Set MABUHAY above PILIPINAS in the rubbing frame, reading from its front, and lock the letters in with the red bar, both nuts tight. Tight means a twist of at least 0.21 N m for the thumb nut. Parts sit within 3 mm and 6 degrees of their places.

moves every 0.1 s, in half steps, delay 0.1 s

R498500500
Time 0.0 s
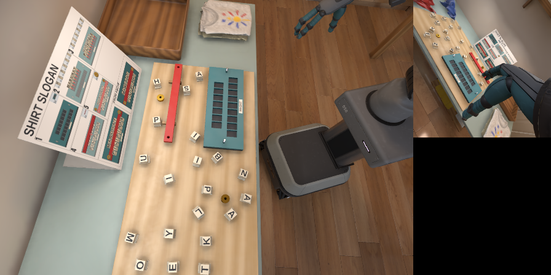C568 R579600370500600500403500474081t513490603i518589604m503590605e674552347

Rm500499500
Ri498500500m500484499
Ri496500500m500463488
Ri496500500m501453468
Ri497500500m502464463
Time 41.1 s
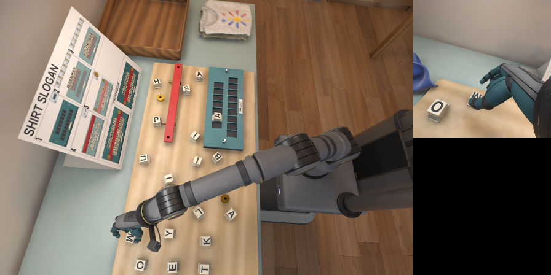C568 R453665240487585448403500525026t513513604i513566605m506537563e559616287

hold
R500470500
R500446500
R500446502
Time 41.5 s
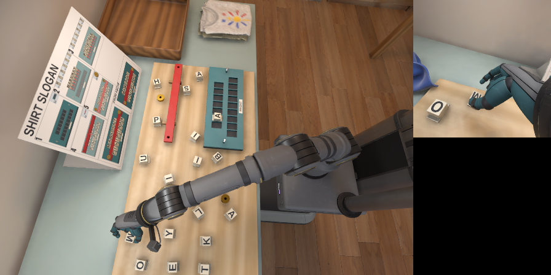C568 R453661240487585448403500525026t513513604i513566605m506537563e559616287

hold
R500492502
hold
hold
hold
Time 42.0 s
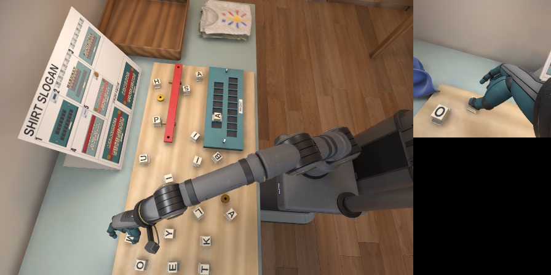C568 R453657240487585448403500525026t513513604i513566605m506537563e559615287

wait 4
R500512502
R500528502
R500538502
R500538502
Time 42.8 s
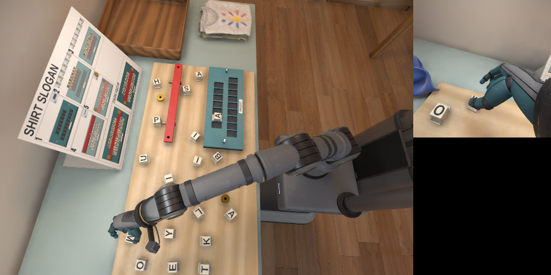C568 R453661240487585448403500525026t513513604i513566605m506537563e559615287

R500524502
hold
hold
hold
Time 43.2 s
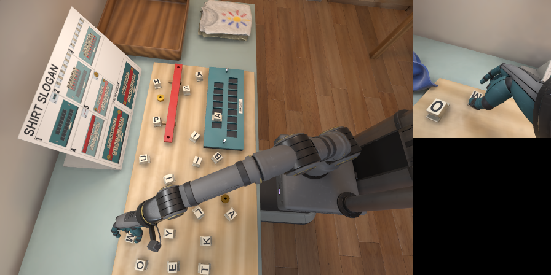C568 R453665240487585448403500525026t513513604i513566605m506537563e559616287

R500472502
R500448502
R500448502
hold
R500492500
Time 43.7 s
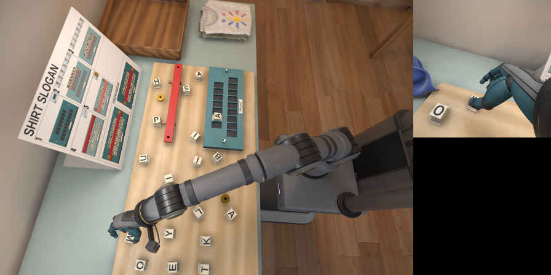C568 R453658240487585448403500525026t513513604i513566605m506537563e559615287

hold
hold
hold
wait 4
R500512502
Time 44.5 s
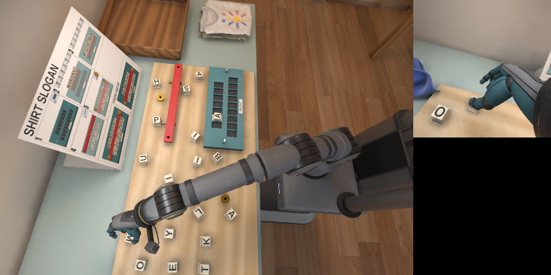C568 R453658240487585448403500525026t513513604i513566605m506537563e559615287

R500526502
R500538502
R502538502
R502526502
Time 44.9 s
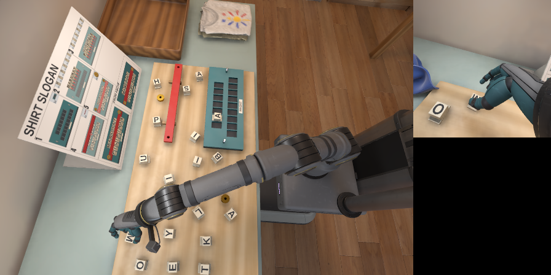C568 R453663240487585448403500525026t513513604i513566605m506537563e559616287

hold
hold
hold
R500470502
R500446502
